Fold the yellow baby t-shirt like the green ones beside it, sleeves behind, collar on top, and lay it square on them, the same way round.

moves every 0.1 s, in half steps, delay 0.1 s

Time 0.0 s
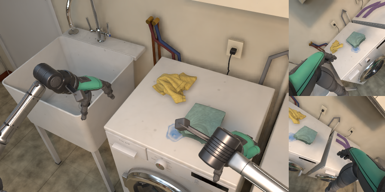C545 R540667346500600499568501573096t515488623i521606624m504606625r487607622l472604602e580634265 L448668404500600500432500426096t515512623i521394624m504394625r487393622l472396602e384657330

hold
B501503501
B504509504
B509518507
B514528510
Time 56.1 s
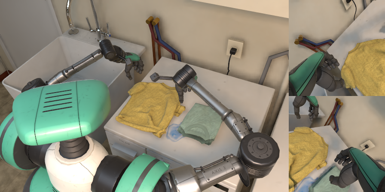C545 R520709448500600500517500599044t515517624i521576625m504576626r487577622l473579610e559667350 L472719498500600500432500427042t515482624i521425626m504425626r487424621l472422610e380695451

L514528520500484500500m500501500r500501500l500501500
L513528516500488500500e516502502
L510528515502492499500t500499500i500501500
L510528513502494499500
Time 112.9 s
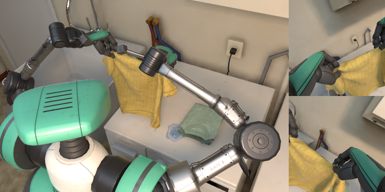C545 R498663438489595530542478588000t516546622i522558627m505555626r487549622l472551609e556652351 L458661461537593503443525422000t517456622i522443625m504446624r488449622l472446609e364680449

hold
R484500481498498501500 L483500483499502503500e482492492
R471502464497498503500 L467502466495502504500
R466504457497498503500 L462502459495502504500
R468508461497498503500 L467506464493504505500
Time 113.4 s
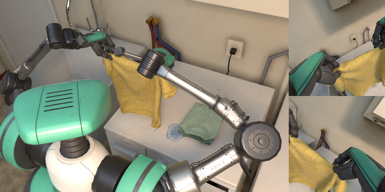C545 R494664433487595528541479589000t516546622i522558627m505555626r487549622l472551609e556652350 L454662456535594501442522422000t517456622i522443625m504446624r488449622l472446609e359679447

R472510468494498502500 L471510470493504505500
R477514475494498502500 L475512475493502503500
R481514479495498504500 L481512479493502503500
R485516482495498504500 L485512484493502505500
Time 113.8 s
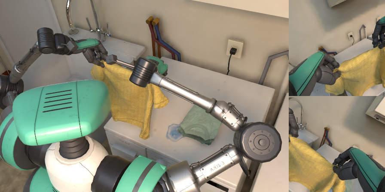C545 R489666427485596526541482590000t516546622i522558627m505555626r487549622l472551609e556651350 L449664450533594496440518422000t517456622i522443625m504446624r488449622l472446609e355679444

R491516488 L489514489495502504500
R495520493496498501500 L493518494495502504500
R497524499 L497522499
R499528503 L499526503498502501500
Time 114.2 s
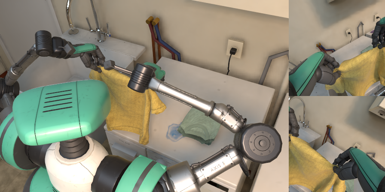C545 R486670424483596523540486591000t516546622i522558627m505555626r487549622l472551609e556653350 L446667447530595491438512422000t517456622i522443625m504447624r488449622l472446609e351680441

R500534506 L500534506
R501536508 L501536508
R504536511 L504534511
R508532514500502500500 L508534516502498499500
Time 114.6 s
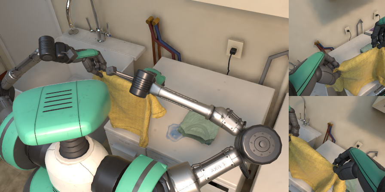C545 R486678426483596522540486591000t516546622i522558627m505555626r487549622l472551609e557657351 L446675449530595491438512423000t517456622i522443625m504447624r488449622l472446609e345681437

R512532521 L512532521
R515530526497502499500 L515532526502498499500
R518530529 L519532531502498499500
R519530533 L520532535501498497500
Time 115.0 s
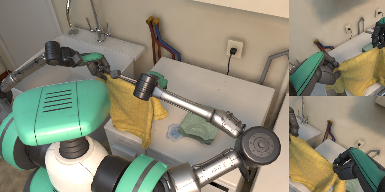C545 R489684430483596522541487590000t516546622i522558627m505555626r487549622l472551609e558659351 L448681453530595492439513422000t517456622i522443625m504447624r488449622l472446609e345682436

R520532535 L520532535501498497500
R519532533499502498500 L520532535502496499500
R519532533 L522534534
R522534534500502500500e500510504 L522536534500498500500
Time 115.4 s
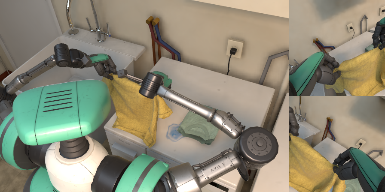C545 R493691437484597521541487590000t516546622i522558627m505555626r487549622l472551609e558663353 L453688461531595493440514421000t517456622i522443625m504447624r488449622l472446609e347686438

R522534534498502501500 L521536537498498501500
R522534534 L521536537498498501500
R521536537497502499500 L522536539498498501500
R522536539 L524538540
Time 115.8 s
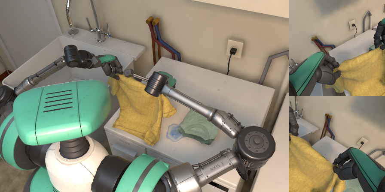C545 R498699445484597519542489590000t516546622i522558627m505555626r487549622l472551609e557666356 L458697470531595492441513420000t516456622i522443625m504446624r488449622l472446609e353693440

R524536540500502500500 L525538542498498501500
R525538542498504501500 L525540542
R526538544 L526540544500498500500
R526540544497502499500 L526542546498496501500
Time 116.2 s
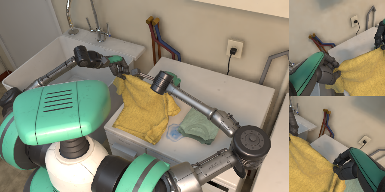C545 R502708454485597518544491589000t516546622i522558627m505555626r487549622l472551609e555670359 L463706479530595491442511420000t516456622i522443625m504446624r488449622l472446609e359698442

R528540545 L527540547
R527538541500502500500 L526538544
R516522526500502500500 L517524528
R505506509 L505508509500498500500
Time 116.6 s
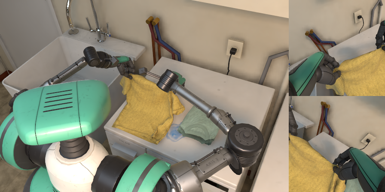C545 R507715463485597517545492589000t516546622i522558627m505555626r487549622l472551609e554673362 L468714487530595490443510419000t516456622i522443625m504446624r488449622l472446609e365701444

hold
hold
hold
R500500500
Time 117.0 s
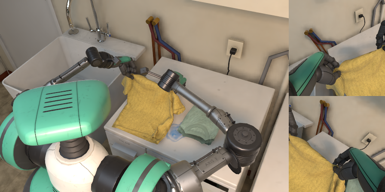C545 R508716464485598517545492589000t516546622i522558627m505555626r487549622l472551609e554673363 L469715488530595491443510418000t516456622i522443625m504446624r488449622l472446609e366702444

hold
hold
hold
hold
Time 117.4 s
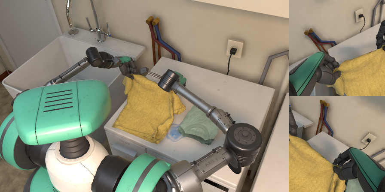C545 R508716464485598517545492589000t516546622i522558627m505555626r487549622l472551609e554673363 L469715489530595491443510418000t516456622i522443625m504446624r488449622l472446609e366702444

hold
hold
hold
hold
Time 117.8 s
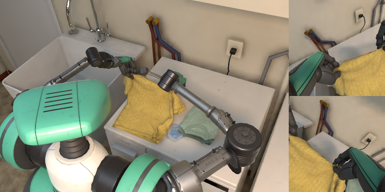C545 R508716464485598517545492589000t516546622i522558627m505555626r487549622l472551609e554673363 L469715489530595491444510418000t516456622i522443625m504446624r488449622l472446609e366702444

hold
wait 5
R508510516497500499500 L511510517e510498505
R519520531497502497500 L521522532498500501500
R522526539497502497500 L524528540
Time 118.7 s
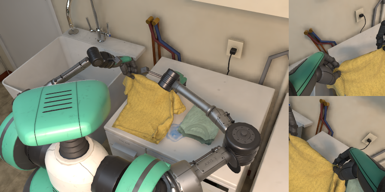C545 R509718466486598516545492589000t516546622i522558627m505555626r487549622l472551609e553673364 L470716491530595490443510418000t516456622i522443625m504446624r488449622l472446609e367702444

R521528537495502498500 L524528540498500501500
R520526535495502498500 L523526538498500501500
R519522533497502497500 L520524535
R519522531497502497500 L519526533498498501500
